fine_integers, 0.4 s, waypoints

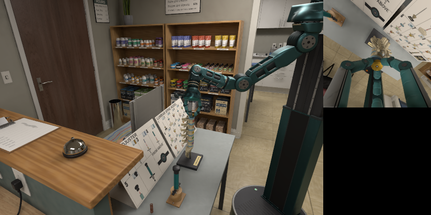R 588 -206 328, 0 0 -100, -69 -72 0, 22, tips 0 -20 152, 16 9 151, -17 10 152. Base. Camera 1144 652 780, -37 -85 -37, -91 41 -3
58764,-20614,32777,29123,-11742,-58,2162,0,-1956,15163,1603,926,15114,-1668,963,15179,0,0,0

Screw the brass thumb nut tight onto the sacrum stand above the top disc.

58768,-20521,32871,21540,-22854,-10,703,0,-1190,14853,656,427,14609,-569,313,14617,87,1,1
